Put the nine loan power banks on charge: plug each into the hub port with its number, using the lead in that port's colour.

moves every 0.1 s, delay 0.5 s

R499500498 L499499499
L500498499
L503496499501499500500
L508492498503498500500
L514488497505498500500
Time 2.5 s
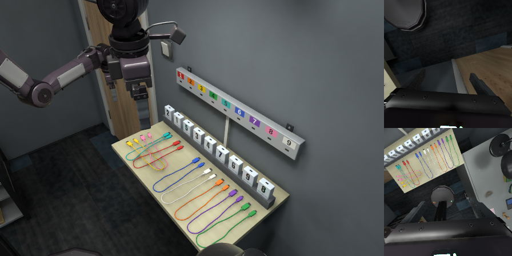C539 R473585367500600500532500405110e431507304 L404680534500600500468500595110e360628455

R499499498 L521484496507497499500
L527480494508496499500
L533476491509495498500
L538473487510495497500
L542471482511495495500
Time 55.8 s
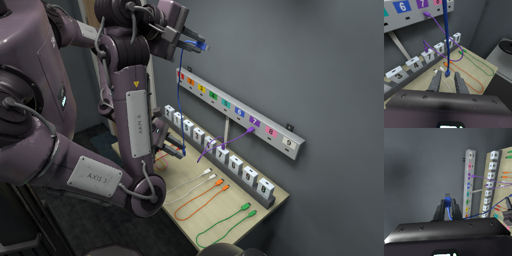C539 R505565407569551551464586463015e472618341 L493662415580558489484504401032e417598494

Le522484497
Le522483496
Le523483494
L499499499500498500500e522486492
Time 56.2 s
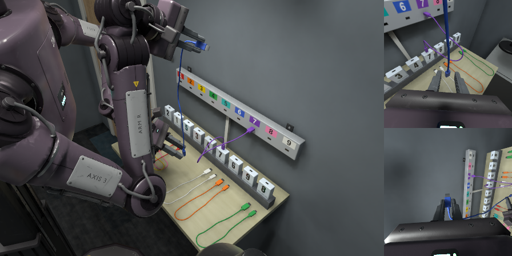C539 R505565407569551551465586463015e472618341 L493662415581558489483504401032e425593494

L499500499500495501500e518494491
L499500498500490502500
L499500499499485502500
L499500499499481501500
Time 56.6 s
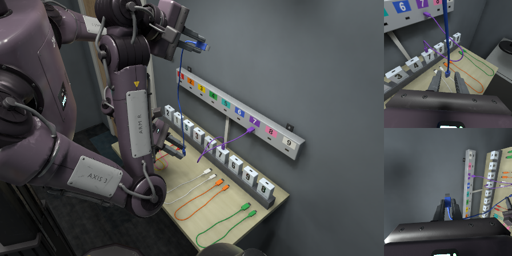C539 R505565407569551551464586463015e472618341 L493662415581558489483504401032e435586492

L498500498499478500500e546503450
L498500497499478499500e551489444
L499499497499483498500e529485467
L498498499500487498500e511491487
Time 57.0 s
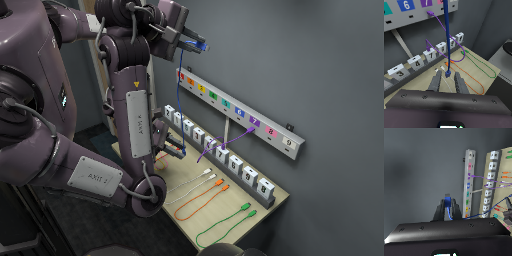C539 R505565407569551551464586463015e472618341 L493662415580560498494503400032e442587486

L497498501500488497500e503500493
L497499501500490497500
L498499500500491498500
L499499499500494499500
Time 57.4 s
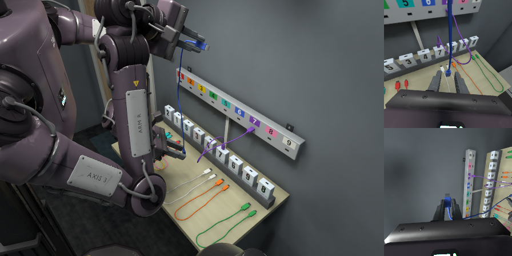C539 R506565406569551551464586463015e472618341 L494663414578560520525501403032e460584467

Le496505504
hold
hold
hold
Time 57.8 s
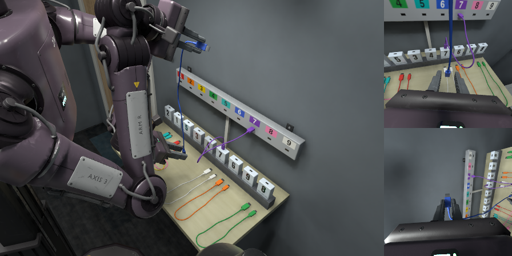C539 R505565407569551551465586463015e472618341 L493663415576557533540499408032e462584463

hold
L502498501500500499500
L504498502501500499468e495502509
L503499502e494504509
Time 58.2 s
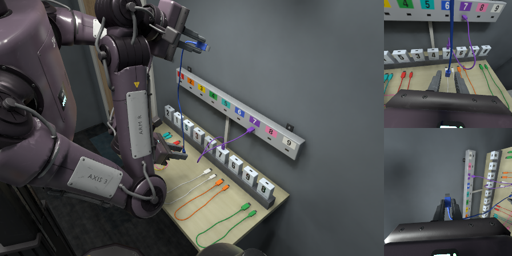C539 R506565406569551551464586463015e472618341 L493663415574556536544499410032e462584463

Le496503505
hold
L498499499
hold
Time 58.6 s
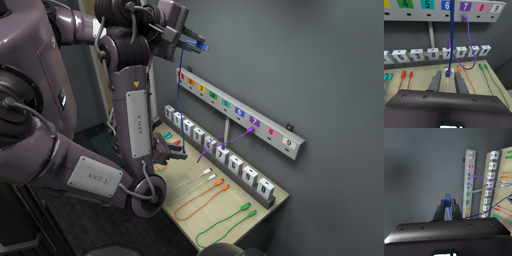C539 R505565406569551551464586463015e472618341 L494662415575556536544499410032e461584464

hold
hold
hold
hold
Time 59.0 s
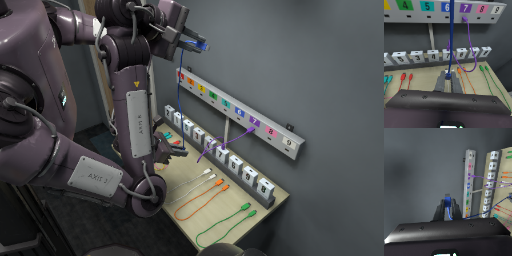C539 R505565407569551551464586463015e472618341 L495662416575555536544500410011e461584465

L499499500
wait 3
R502502505501497497500
R506505511501493492500
R510507517502490487500
R513508522503488482500
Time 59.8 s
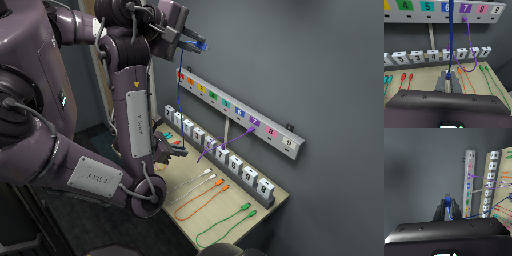C539 R505565406569551551464586463015e472618341 L495662416575555536544500410011e461584465

R516509526503487477500
R518508528503486474500
R519506525501486473500e483510481
R520502521498487473500 L500499499500500501500
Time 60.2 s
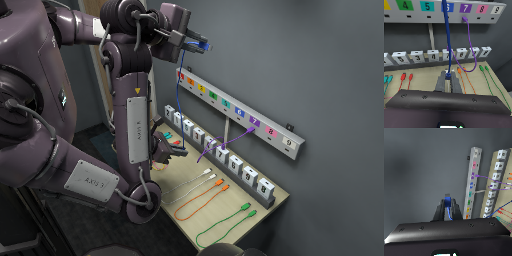C539 R508567411569543558478589461015e467623337 L495662416575555536544500410011e461584465

R522497512492487475500 L504497498501501505500
R524492503487488477500e524487496 L511494496502502508500e473525525
R523485495484487480500e540477497 L521490490497502507500
R523481489482487484500e548467499 L531486484491501503500
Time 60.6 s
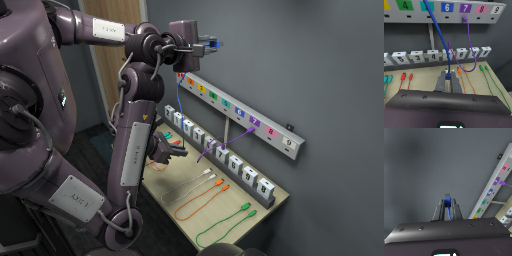C539 R517570423567515573519591463015e458629326 L495662416575555536544500410011e461584465

R522480485481487485500 L540481484491495501500
R521482482481485485500 L546478488495489501500
R521489481483484484500 L548484496500485501500
R521498482485483484500 L548493504503484500500
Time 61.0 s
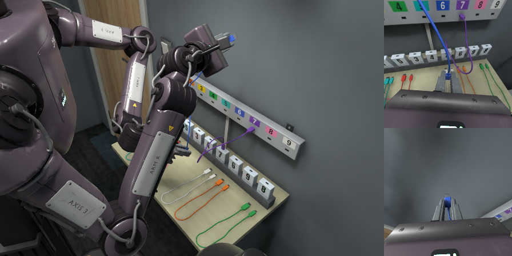C539 R527567426555507583556571457015e468624323 L500660413570563534542503409011e451594473

R521509484487482483500 L541507513504489498500
R519517486489482483500e511479480 L534519520504495496500
R518522487492481482500e509479477 L527524522504499495500
R517523487494481482500e509476478 L521525519503500495500
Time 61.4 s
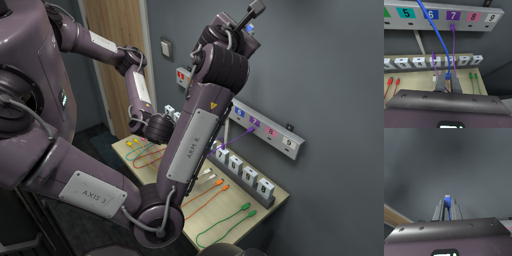C539 R537560419539519590579543456015e486607320 L520652410563567539555498416011e447607465

R516520486496483484500e509475483 L515521513
R515516487497486487500e508475489 L508516507
R510511491498490490500e508478495 L503508502500501499500
R506506495499493493500e506483499 L500502501
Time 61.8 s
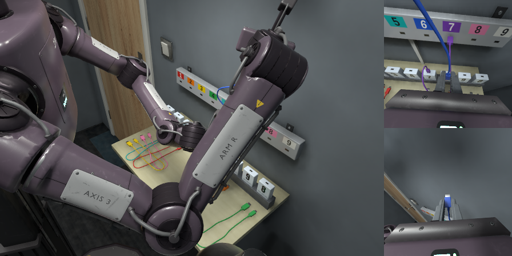C539 R547567412519527594596513477015e492597311 L536660417560562550563501423011e448611456

R501502499500496496500e504490501 L498500501
hold
hold
hold
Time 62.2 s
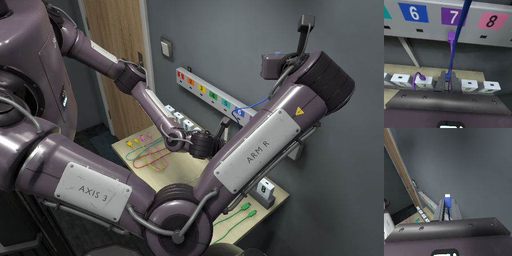C539 R555575406504529596600493498015e495587305 L541667421562560551563500422011e447613454

hold
hold
L499498501
R497500503
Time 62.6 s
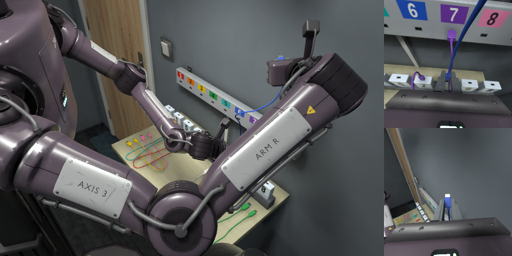C539 R555575406502529596599489502015e495585304 L541667421562560551563500422011e446613454

hold
R497499502
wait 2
L498504502
L498508502501500499500
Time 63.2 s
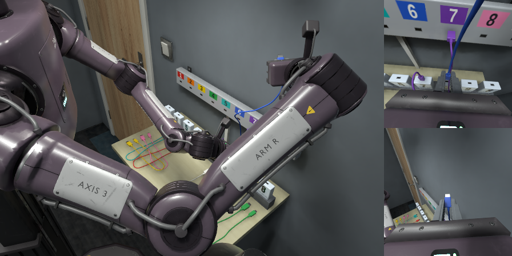C539 R555576406502529596599490501015e495585305 L541667421562560551563500422011e447613454

L498507501
L498504500
L498502501
hold
hold
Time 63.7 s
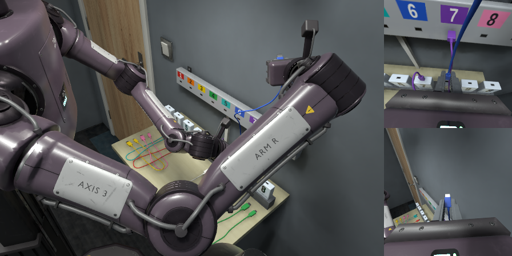C539 R555576406502529596599490501015e495585305 L541668421562560551563500422011e446614454

hold
L499500501500500501500
L499502500
L499503500
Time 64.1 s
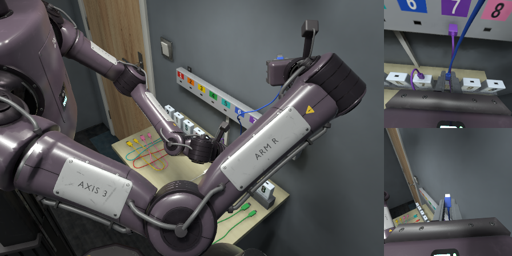C539 R555576406502529596599490501015e495585305 L541670421563559551563500422011e446614453

L498503500499500500500
L498504501
L498506501
L498507501
L498509501
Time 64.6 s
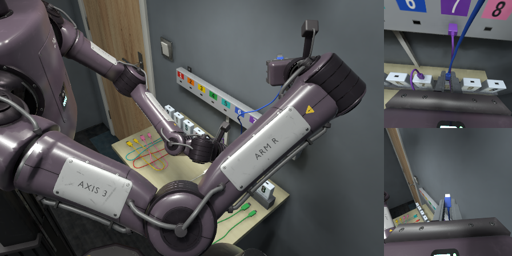C539 R555576406502529596599490501015e495585305 L541671421562559551563501422011e446614452

L498509501
hold
hold
hold
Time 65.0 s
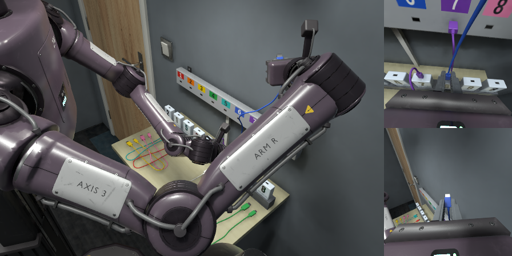C539 R555575406502529596599490501015e495585305 L541672421563559551563500422011e446615452

hold
hold
hold
hold
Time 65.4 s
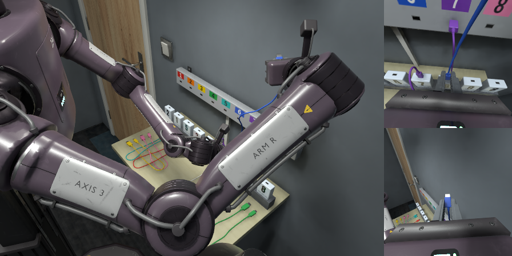C539 R555575406502529596599490501015e495585305 L541672421563558551563500423011e446615451

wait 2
L498507501
L498509501
L498511501
L498512501e496507491
L498509501
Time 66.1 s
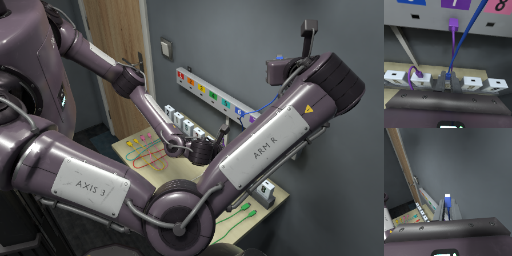C539 R555575406502529596599490501015e495585305 L541673421563559551563500423011e446615451

L498505501
L498503501
L498501501
hold
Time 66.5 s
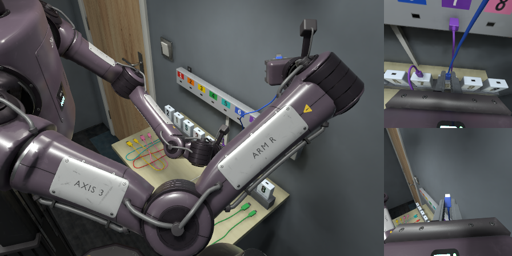C539 R554575406502529596599489501015e495585305 L541673421563558552563499423011e446615450

L498500501
hold
hold
L498500501500500500513
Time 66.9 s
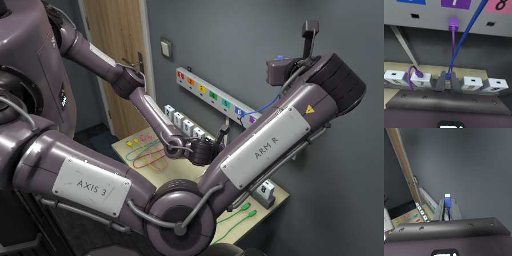C539 R555576406502529596599490501015e495585305 L541673421563559551563500423011e445616450

hold
hold
hold
hold
hold
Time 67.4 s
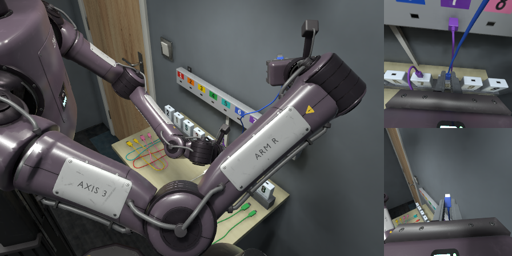C539 R555575406502529596599490501015e495585305 L541673421563559551563500422011e445616451

L498499500
L494494496
L489486492
L483476487499500501500
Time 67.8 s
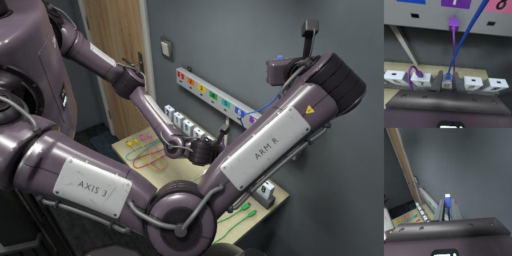C539 R555575406502529596599490501015e495585305 L541673421563559551563500422024e445616451

L478469484498500502500
L473463482497500503500
R497500502499500500500 L469461484494501503500
R495506506496502502500 L461472495489503497500
R492513511493504505500 L454487508483505491512
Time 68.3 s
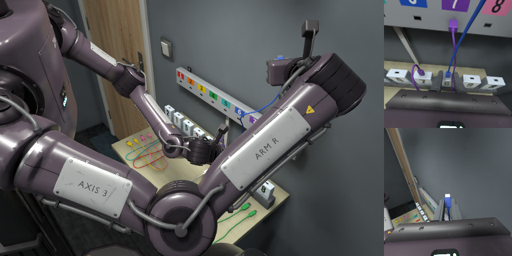C539 R555576406502529596599490501015e495585305 L539670419562559551563500422024e446614452

R488522518489506509500 L451504520480507487500
R485529523484508511500e505492510 L452514526479507484500e451494551
R482536527481512513500e506490515 L452517528480507484500e443495545
R482542527479516514500 L451515527482506486500
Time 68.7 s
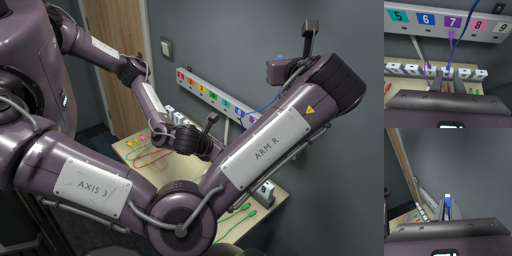C539 R555576406502529596599490501015e495585305 L528656412561565546562498422024e449608459

R480545526479519513500 L449513526485504490500
R480544525480521510500e505493531 L448511527488502495500
R480545523483523507500e504492530 L447508527492500500500
R480544521485524504500 L448506527496498504500
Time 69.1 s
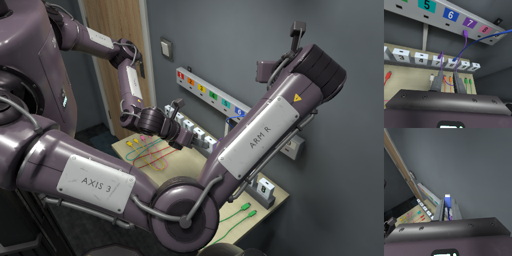C539 R550587415506549587600504491015e497584309 L506657420578560518549461422036e428603486

R479545519486525501500 L453504523498497506500
R480545518488524499500 L460503519499497507500
R485545513492519498500 L471502514500498506500
R491546508495513498500 L481501509500498504500
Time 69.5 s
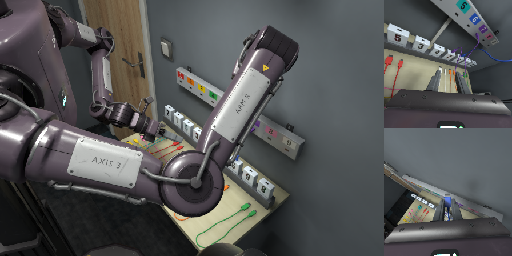C539 R542607427518574565590513459015e499582322 L484662432585553503540440431036e405594499

R497543503498507499500 L490500503
R501537501
R505527502
R506516504
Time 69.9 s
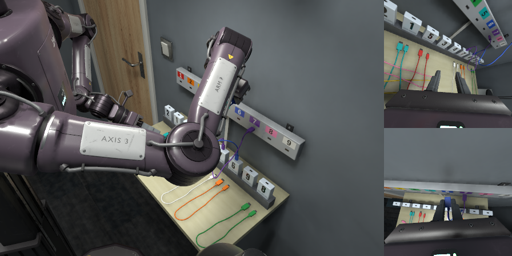C539 R534627436536585539570503429015e496585338 L464664443580561504548442434036e393584503

R503506503 L499500499
R500501501
hold
hold
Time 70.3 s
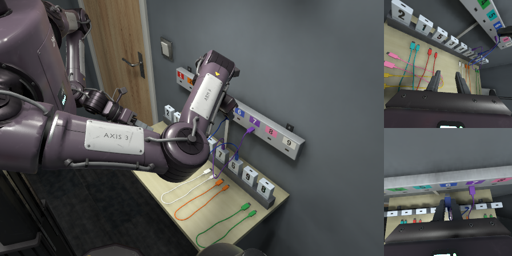C539 R533645438540586533563500422015e493591340 L461664445578563505550443435036e391583503

hold
hold
hold
hold
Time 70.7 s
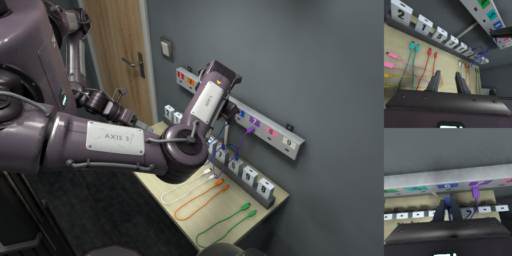C539 R535648440540585533563500422015e493591341 L461664445578562505550443435036e391583503

R499498498 L499499498
R499498497 L499500497
hold
hold
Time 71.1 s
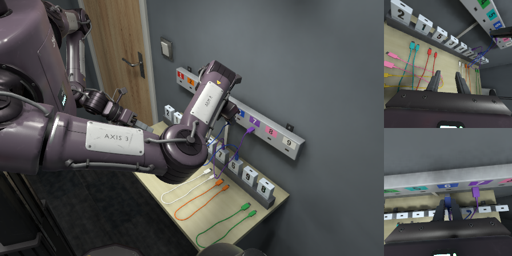C539 R535648439540585533563500422015e493591341 L461664444578562505550443435036e391583503

hold
R503499499501500499500
R505499500501500498500
R505499500
R503499500
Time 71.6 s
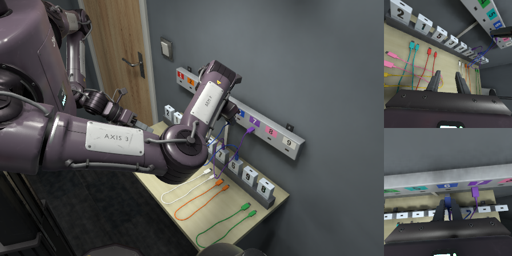C539 R535648439540585533563500422015e493591341 L461664444578562505550443435036e392584503

hold
hold
hold
R500499501
